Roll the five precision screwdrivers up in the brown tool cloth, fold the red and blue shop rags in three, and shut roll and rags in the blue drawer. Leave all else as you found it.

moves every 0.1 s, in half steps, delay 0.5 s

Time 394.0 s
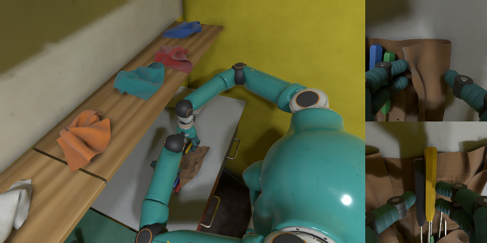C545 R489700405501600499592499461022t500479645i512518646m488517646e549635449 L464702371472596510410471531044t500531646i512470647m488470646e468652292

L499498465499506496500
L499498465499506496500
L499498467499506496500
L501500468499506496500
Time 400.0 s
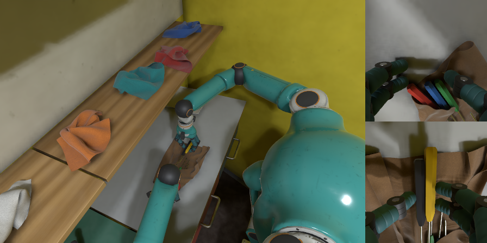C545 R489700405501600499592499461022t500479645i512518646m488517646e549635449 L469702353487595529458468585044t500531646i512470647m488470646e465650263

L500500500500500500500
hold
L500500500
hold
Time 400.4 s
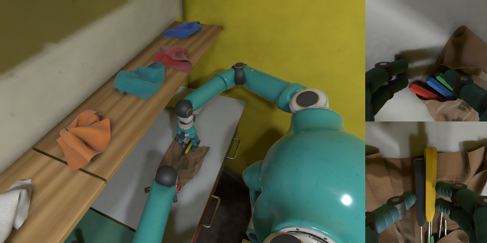C545 R489700405501600499592499461022t500479645i512518646m488517646e549635449 L470702354491594533477466591044t500531646i512470647m488470646e465648261

L500500502
L503500505
L506500511
L508500515
L506500515
L506500515
L508500515
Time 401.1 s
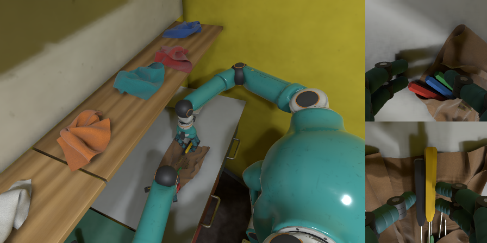C545 R489700405501600499592499461022t500479645i512518646m488517646e549635449 L470702355492594533477466591044t500531646i512470647m488470646e465648261

L510500516
L506500513
L504500511
hold
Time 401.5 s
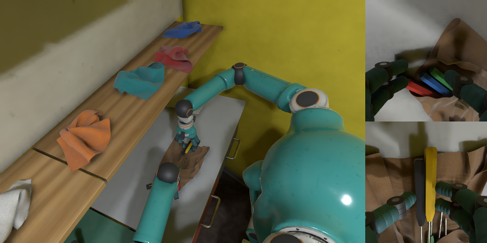C545 R489700405501600499592499461022t500479645i512518646m488517646e549635449 L471702357492594533477466591044t500531646i512470647m488470646e465649264

hold
L500500500
hold
hold
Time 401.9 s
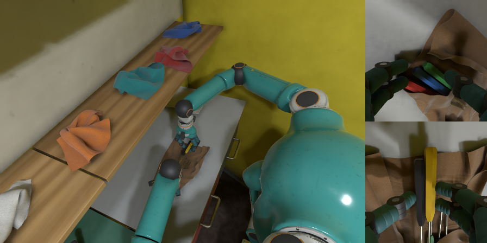C545 R489700405501600499592499461022t500479645i512518646m488517646e549635449 L473702361492594533477466591044t500531646i512470647m488470646e465650268

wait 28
L502500502500506500500
L501500504500512500500
L503500507500518500500
L505500507500522500500
L505500507500524500500
L505500509500524500500
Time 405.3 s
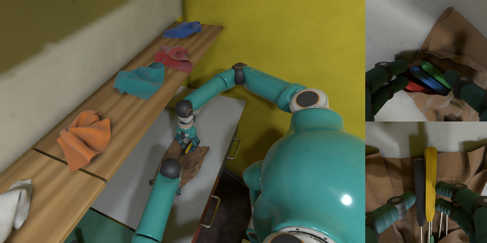C545 R489700405501600499592499461022t500479645i512518646m488517646e549635449 L473702361492594533477466591044t500531646i512470647m488470646e465650268

L505500509500526500500
L507500509500526500500
L508500511500524500500
L510498514500524500500
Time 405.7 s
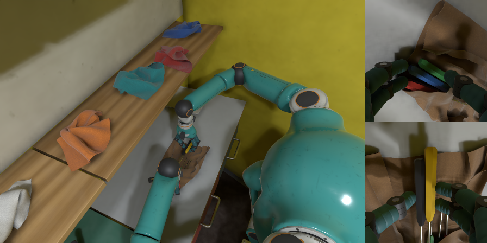C545 R489700405501600499592499461022t500479645i512518646m488517646e549635449 L474702362496594534489466593044t500531646i512470647m488470646e464649269

L510500514500524500500
L510500514500524500500
L508500511500520500500
L507500509500514500500
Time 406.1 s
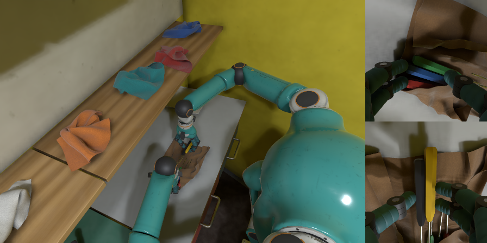C545 R489700405501600499592499461022t500479645i512518646m488517646e549635449 L475702364502594534506466594044t500531646i512470647m488470646e464648270

hold
hold
hold
hold
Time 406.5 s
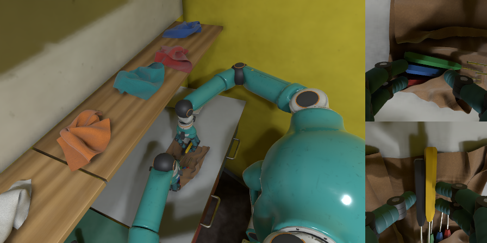C545 R489700405501600499592499461022t500479645i512518646m488517646e549635449 L477702367508594533523466591044t500531646i512470647m488470646e464648273

hold
hold
hold
hold
hold
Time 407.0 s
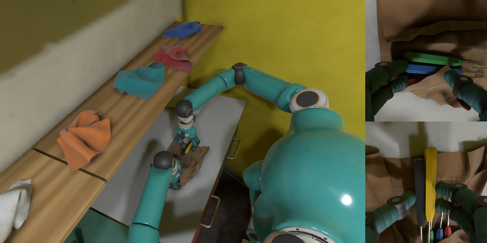C545 R489700405501600499592499461022t500479645i512518646m488517646e549635449 L478702368510594533529466589044t500531646i512470647m488470646e464648275

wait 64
L498500500500502500500
L496500499500506500500
L494498499500506500500
L494498499500506500500
L497500504
L499500508500502500500
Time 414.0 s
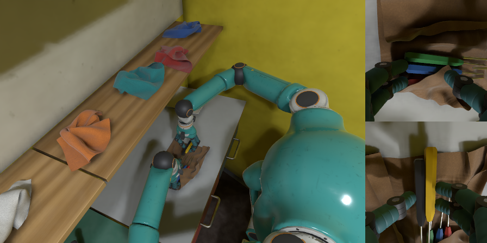C545 R489700405501600499592499461022t500479645i512518646m488517646e549635449 L478702368510594533529466589044t500531646i512470647m488470646e464648275

L501500506
hold
hold
hold
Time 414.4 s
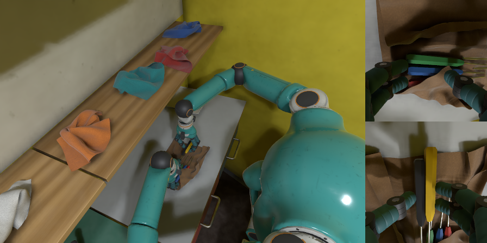C545 R489700405501600499592499461022t500479645i512518646m488517646e549635449 L477702368512594532532466588044t500531646i512470647m488470646e464647275

hold
L498494498496500501500
L499488494493500503500
L501484492489500504500
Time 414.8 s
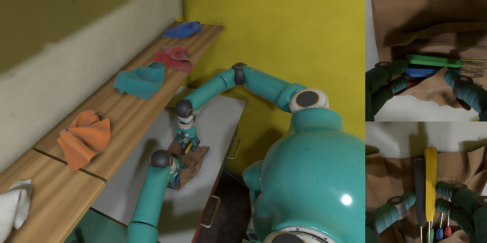C545 R489700405501600499592499461022t500479645i512518646m488517646e549635449 L477702369512594532533466588044t500531646i512470647m488470646e464647276

L507484493487500504500
L512488500487502504500
L515494504487502504500
L517496505487502504500
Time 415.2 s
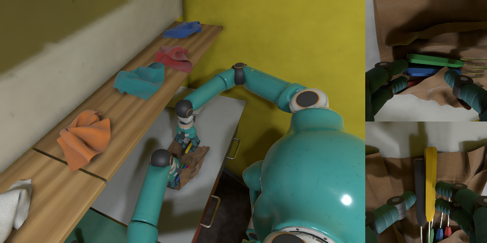C545 R489700405501600499592499461022t500479645i512518646m488517646e549635449 L477701368511595531533467589044t500531646i512470647m488470646e464647276

L519496505487502506500
L519496505485502506500
L519498507485502506500
L516500513487500506500
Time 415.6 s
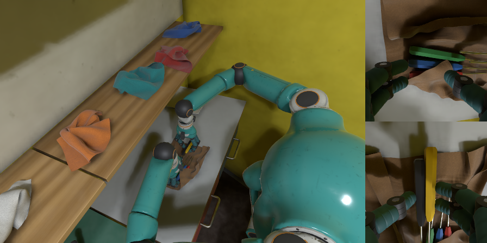C545 R489700405501600499592499461022t500479645i512518646m488517646e549635449 L479698367509597522535476591044t500531646i512470647m488470646e463643280

L516506517489500506500
L516510517489500504500
L514514514489500502500
L509516509493500503500
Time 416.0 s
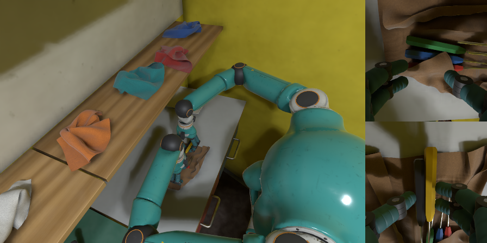C545 R489700405501600499592499461022t500479645i512518646m488517646e549635449 L483697368505599512537487592044t500531646i512470647m488470646e463641287

L501514504
L500508500
L500504500
hold
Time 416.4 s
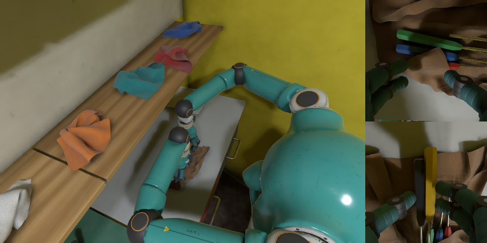C545 R489700405501600499592499461022t500479645i512518646m488517646e549635449 L486699371502600503537496593044t500531646i512470647m488470646e465640296

hold
hold
hold
hold
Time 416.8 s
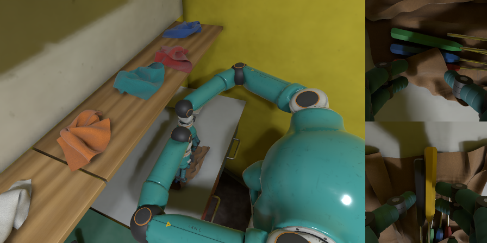C545 R489700405501600499592499461022t500479645i512518646m488517646e549635449 L486701372500600501537499593044t500531646i512470647m488470646e467640299

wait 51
L498502498498500500500
L498502498496500501500
L498502498493500503500
L498502500493500503500
L498502500
hold
hold
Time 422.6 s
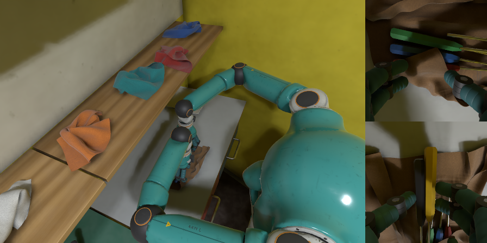C545 R489700405501600499592499461022t500479645i512518646m488517646e549635449 L486702372500600501537499593044t500531646i512470647m488470646e467641299

hold
L500502500
hold
L500502500
